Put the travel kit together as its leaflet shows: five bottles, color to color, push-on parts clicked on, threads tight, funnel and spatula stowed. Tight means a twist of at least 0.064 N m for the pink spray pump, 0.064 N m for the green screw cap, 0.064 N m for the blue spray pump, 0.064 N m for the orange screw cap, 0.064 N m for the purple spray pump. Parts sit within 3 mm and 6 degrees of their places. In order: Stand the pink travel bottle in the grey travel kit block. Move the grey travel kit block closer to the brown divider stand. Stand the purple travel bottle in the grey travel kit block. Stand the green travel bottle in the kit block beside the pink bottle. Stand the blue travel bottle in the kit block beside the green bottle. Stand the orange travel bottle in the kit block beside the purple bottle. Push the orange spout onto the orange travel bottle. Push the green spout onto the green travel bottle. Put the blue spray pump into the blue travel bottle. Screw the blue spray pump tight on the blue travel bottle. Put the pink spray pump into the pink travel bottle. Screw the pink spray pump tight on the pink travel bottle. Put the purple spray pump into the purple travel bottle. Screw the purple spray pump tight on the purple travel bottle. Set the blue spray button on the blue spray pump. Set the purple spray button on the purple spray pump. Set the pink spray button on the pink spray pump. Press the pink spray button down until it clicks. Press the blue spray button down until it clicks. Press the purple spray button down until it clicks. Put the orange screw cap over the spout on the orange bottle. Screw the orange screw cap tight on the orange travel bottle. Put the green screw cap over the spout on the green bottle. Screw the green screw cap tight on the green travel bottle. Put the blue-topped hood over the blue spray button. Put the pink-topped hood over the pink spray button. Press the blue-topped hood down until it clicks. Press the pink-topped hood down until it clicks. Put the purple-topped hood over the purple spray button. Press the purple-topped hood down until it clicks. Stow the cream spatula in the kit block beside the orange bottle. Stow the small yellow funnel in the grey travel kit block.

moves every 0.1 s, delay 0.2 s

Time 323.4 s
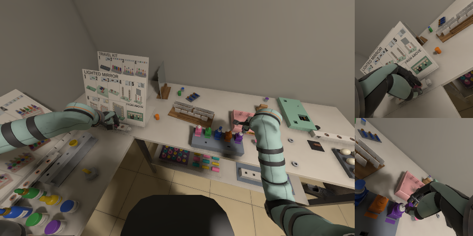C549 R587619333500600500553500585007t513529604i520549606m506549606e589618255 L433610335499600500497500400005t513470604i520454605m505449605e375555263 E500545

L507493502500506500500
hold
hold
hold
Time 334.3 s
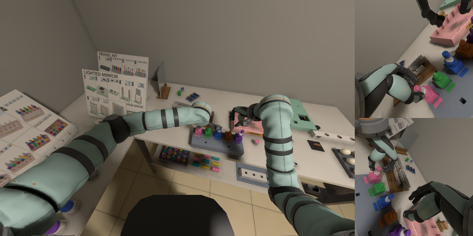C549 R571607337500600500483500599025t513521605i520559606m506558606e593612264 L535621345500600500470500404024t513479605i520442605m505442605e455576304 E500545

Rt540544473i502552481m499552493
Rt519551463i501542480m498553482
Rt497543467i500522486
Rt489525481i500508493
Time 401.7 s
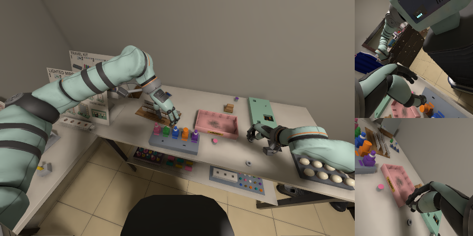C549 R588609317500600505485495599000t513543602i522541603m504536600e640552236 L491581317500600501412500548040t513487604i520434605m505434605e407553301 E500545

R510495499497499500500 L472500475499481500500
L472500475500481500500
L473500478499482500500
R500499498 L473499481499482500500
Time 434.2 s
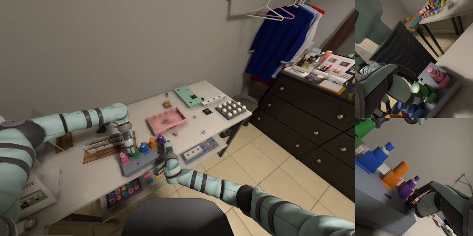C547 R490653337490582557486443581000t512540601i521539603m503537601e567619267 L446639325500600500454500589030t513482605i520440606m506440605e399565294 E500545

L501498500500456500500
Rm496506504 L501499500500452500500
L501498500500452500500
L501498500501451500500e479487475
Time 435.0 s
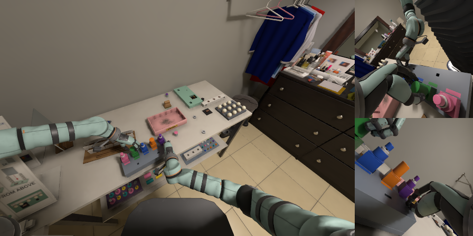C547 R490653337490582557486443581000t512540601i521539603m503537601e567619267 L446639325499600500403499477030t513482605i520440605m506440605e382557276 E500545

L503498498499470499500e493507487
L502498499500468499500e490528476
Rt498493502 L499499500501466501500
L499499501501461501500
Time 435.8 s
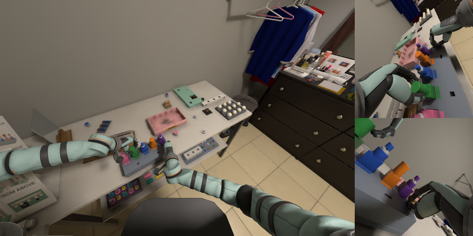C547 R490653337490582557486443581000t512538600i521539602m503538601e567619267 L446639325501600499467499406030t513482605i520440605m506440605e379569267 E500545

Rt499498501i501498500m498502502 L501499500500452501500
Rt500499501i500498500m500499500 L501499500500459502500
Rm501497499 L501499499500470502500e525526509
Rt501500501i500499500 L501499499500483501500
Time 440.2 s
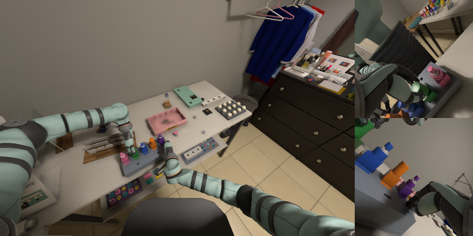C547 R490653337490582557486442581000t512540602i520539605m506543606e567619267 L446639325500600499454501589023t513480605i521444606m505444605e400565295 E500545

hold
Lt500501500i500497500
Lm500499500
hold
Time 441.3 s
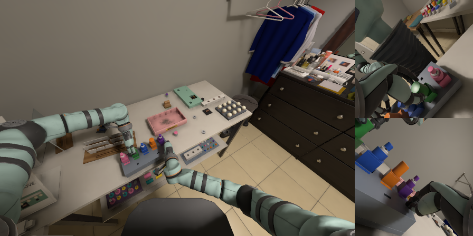C547 R490653337490582557486442581000t512540602i520539605m506543606e567619267 L446639325500600499449500586030t513482605i520440606m505440605e398565294 E500545

L500498500500452499500e474493474
L500499500500451500500
L500499500500451500500
L500498499500452499500
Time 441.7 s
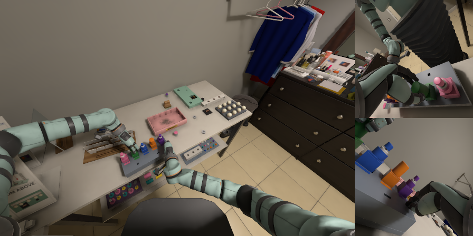C547 R490653337490582557486442581000t512540602i520539605m506543606e567619267 L446639325500600500408500539030t513482605i520440606m505440605e388563284 E500545

L500498499501459499500e489482487
L500499499501466500500
L501499499500470500500
L503498498500470499500e493511485
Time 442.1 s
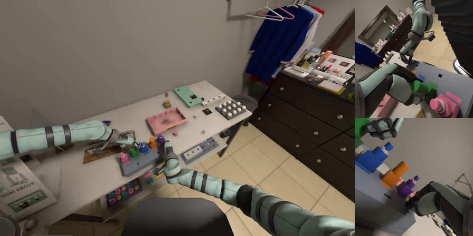C547 R490653337490582557486442581000t512540602i520539605m506543606e567619267 L445639325500600500404499471030t513482605i520440606m505440605e381557276 E500545

L502498499500468499500
L499499500500465500500
L500499501501460501500
L500498501501454501500
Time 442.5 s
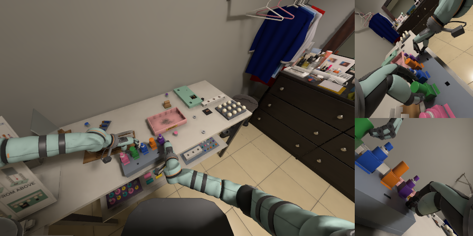C547 R490653337490582557486442581000t512540602i520539605m506543606e567619267 L446639325500600499428499430030t513482605i520440606m505440605e378559270 E500545

L500498501501451500500
L500499501501450501500
L500499500500451501500
L501498499500452501500
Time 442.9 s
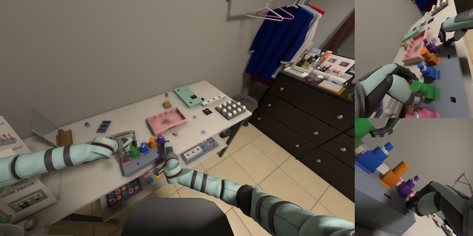C547 R490653337490582557486442581000t512540602i520539605m506543606e567619267 L446639325501600499487499401030t513482605i520440606m505440605e380575266 E500545

L501499499500461502500
L501499500500472502500
L501499500500484501500
L501499499
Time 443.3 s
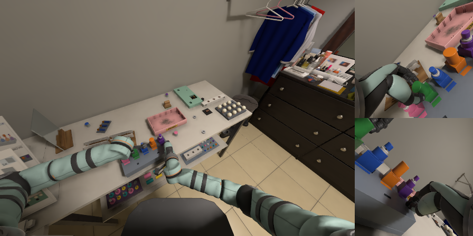C547 R490653337490582557486442581000t512540602i520539605m506543606e567619267 L445639325501600500558499418030t513482605i520440606m505440605e394595270 E500545

hold
Lt500497500i500504500m500501501
Lt500494500i500506500m500504501
Li500506500
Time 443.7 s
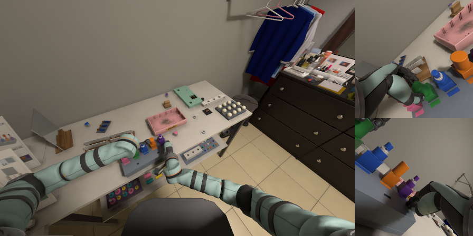C547 R490653337490582557486442581000t512540602i520539605m506543606e567619267 L446639325501600500565500424030t513482605i520440606m505440605e396596270 E500545

Lt500495500i500507500m500506500
Lt500500499i500501499m500506499
Li500501499m500506499
Lt501493499i499505499m500502499
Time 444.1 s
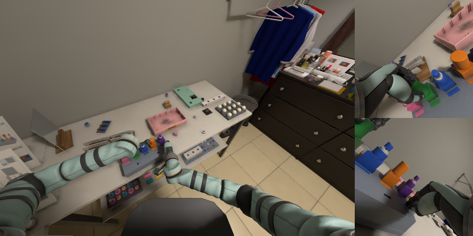C547 R490653337490582557486442581000t512540602i520539605m506543606e567619267 L446639325501600500565500424022t512479605i520444606m505444606e396596270 E500545

Lt501487498i499508499m500502499
hold
L500499500500506500500t501487497i499508498m500503498
L500499500500514500500t501488497m500504498
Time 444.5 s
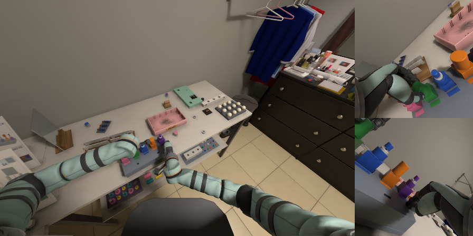C547 R490653337490582557486442581000t512540602i520539605m506543606e567619267 L446639325501600500565500424021t512479605i520445606m505446606e396596270 E500545

L501499499500523500500
L501499499500530500500e477471496
L500499499500533500500t502487497i499509497
L500499500500534500500t502486496i499510497m500505498
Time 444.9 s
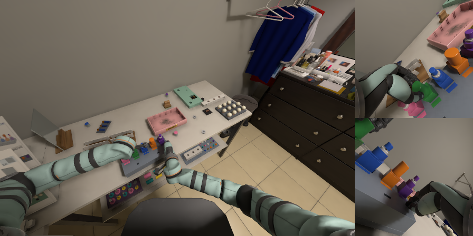C547 R490653337490582557486442581000t512540602i520539605m506543606e567619267 L446639325500600500548500412020t512478605i520445606m505446605e391591269 E500545

L501499500500534500500t502485496
L501499499500534500500i498510497
L501499499500533499500
L500499499499533499500
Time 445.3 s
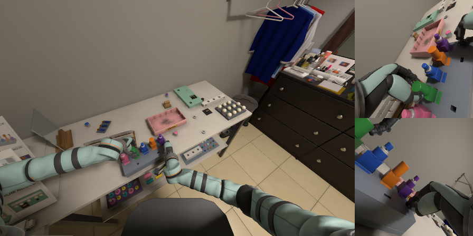C547 R490653337490582557486442581000t512540602i520539605m506543606e567619267 L446639325500600500492500400019t512478605i521446606m505446605e380575266 E500545

L501499499499534500500
L501499499500534500500
L501499499499534499500
L500499500499533500500
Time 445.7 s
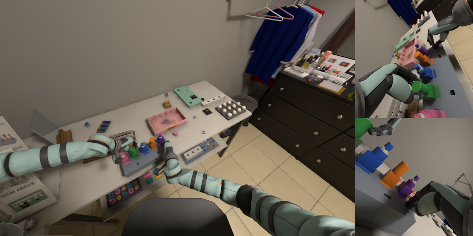C547 R490653337490582557486442581000t512540602i520539605m506543606e567619267 L446639325500600500449500414019t512478605i521445606m505446605e378567266 E500545

L499499501500532500500
L499500500500532500500
L501499500500533500500
L502499499500534500500
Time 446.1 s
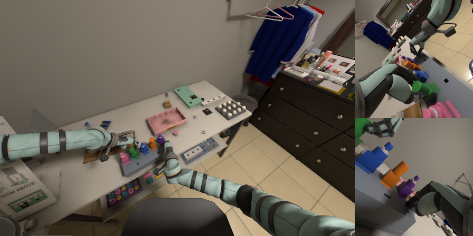C547 R490653337490582557486442581000t512540602i520539605m506543606e567619267 L445640325500600500414500450019t512478605i521445606m505446605e380556274 E500545

L501499498500534500500
L501499498500534500500t503485496i498511497m500504499e512509516
L501499499500534500500
L501499500500534501500t502486497i498510497m500503500
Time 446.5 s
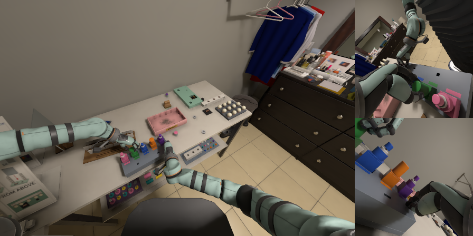C547 R490653337490582557486442581000t512540602i520539605m506543606e567619267 L446640325500600500400500498019t512478605i521445606m505446605e383561278 E500545

L501499499500534501500t501486496i498511496m500503499
L500499499500533501500t500485496i498512496
L500499499500533501500t498485496
L500499499500534501500
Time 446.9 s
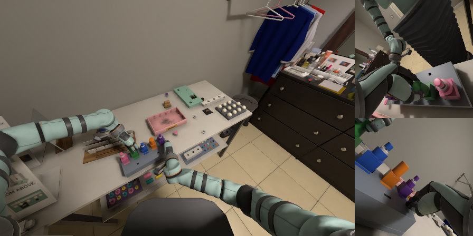C547 R490653337490582557486442581000t512540602i520539605m506543606e567619267 L446639325501600500413501549019t515478605i520445606m505447605e390564286 E500545

L500499499500528501500e518500516
L500499499500520501500
L500499499500512500500t494486496
hold
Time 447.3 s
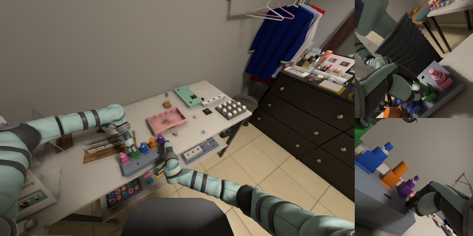C547 R490653337490582557486442581000t512539602i520539605m506543606e566619267 L446639325501600500448500585019t518477605i520445606m505447605e398565294 E500545

hold
Lt495486495i499508497m501506498
Lt496488497i499507498m501505499
Lt498495499i500503499m500502499
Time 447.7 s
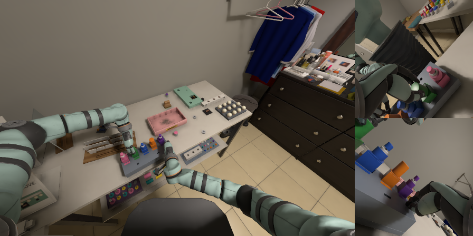C547 R490653337490582557486442581000t512540602i520539605m506543606e567619267 L446640325501600500454501589018t515477605i520448605m505445605e399565294 E500545

Lt500501500i500499500m499500500
Lt500501500i500499500m499499500
Lt500502500i499498500m500498500
Lt500502500i499498500m500497500
Lt499504500i500495500m500495500
Lt498503500i500494500
Lm501498500
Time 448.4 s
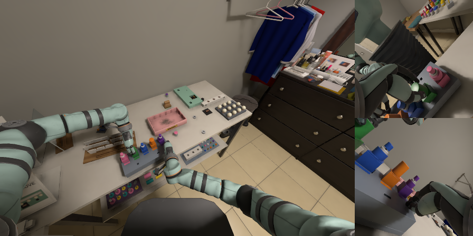C547 R490653337490582557486442581000t512540602i520539605m506543606e567619267 L446640325501600500454500589023t516480605i520445605m505443606e399565294 E500545

Lt498500500
hold
hold
R501492501 L501491500
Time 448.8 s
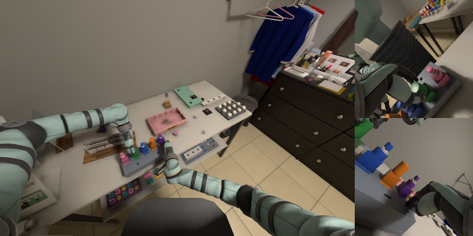C547 R490653337490582557486442581000t512540602i520539605m506543606e567619267 L446640325501600500454500589031t514482605i520439605m505439606e399565294 E500545

R501481502e503498505 L501482500
R501469502t501502499i499499499e504497506 L500476499
R501462501t501503499m499496497e504497506 L501472498
R502462503497498499500t501497501i501505501m500502499 L501476498
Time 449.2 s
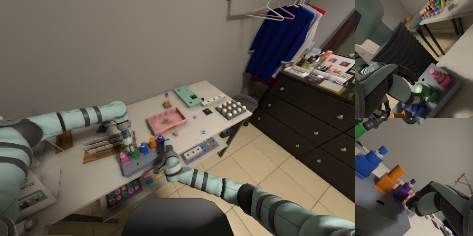C547 R490645338490582556486443581000t512538602i520539605m506542606e568618267 L446633325501600500454500589030t513482605i520439605m505439606e398561293 E500545

R503468508494497498500t501485502i501516502m500514500 L501483499
R503479514490495497500t501477502i501524501m500521500 L501490500
R502490518487493497500t501478502i501521501m500519500
R502495520486493497500t500487500i500514499
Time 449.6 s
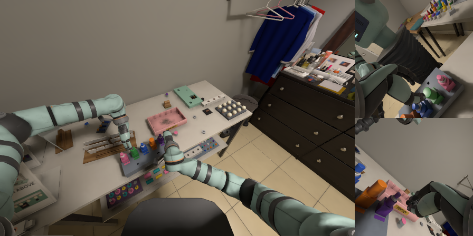C547 R490633341490586550482449584004t512532604i520546606m506549606e569617271 L446626325501600500454500589030t513482605i520439605m505439606e396557294 E500545

R503496520485493496500e501480528
R503497519485492495500i499502499
R503498519486492495500
R502498519486493495500
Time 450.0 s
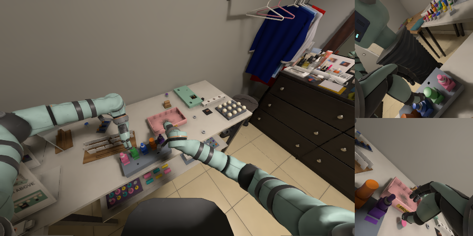C547 R491632349491595528470470590037t513515604i521564606m506565605e569610281 L446626325501600500454501589030t513482605i520439605m505439606e396557293 E500545

R502498519486493495500
R502498517488493495500
R502498513490494496500
R502497507
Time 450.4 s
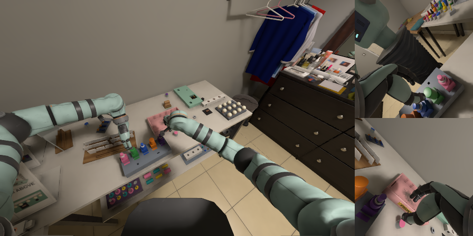C547 R492632357497600507458493590037t513514604i520564605m506565605e566600292 L446626325501600500454500589030t513482605i520439605m505439606e396557293 E500545

hold
R501499498500500500500
R501499498
B500501499
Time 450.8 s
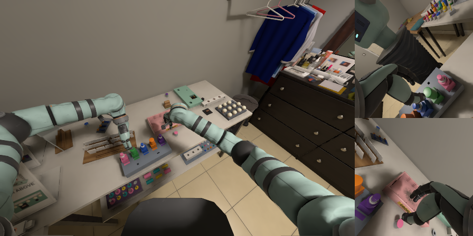C547 R492632360500600500454500589037t513514604i520564605m506565605e564595296 L446626324501600500454501589030t513482605i520439605m505439606e396557293 E500545

B501507490
B503518473
B506529456
B508536446
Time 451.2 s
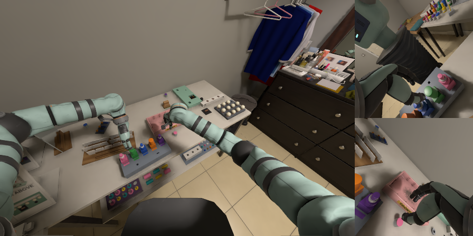C547 R492632360499600500454500589037t513514604i520564605m506565605e562595297 L445625325500600500454500589030t513482605i520439605m505439606e395557292 E500545

B509538442
B509537445
B507530455
B504519470
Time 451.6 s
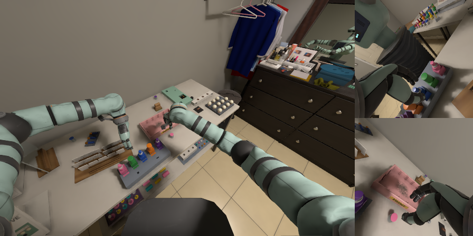C547 R493632360500600500454500589037t513514604i520564605m506565605e565594298 L446626325501600500454501589030t513482605i520439605m505439606e398557291 E500545

hold
L506496496
hold
hold
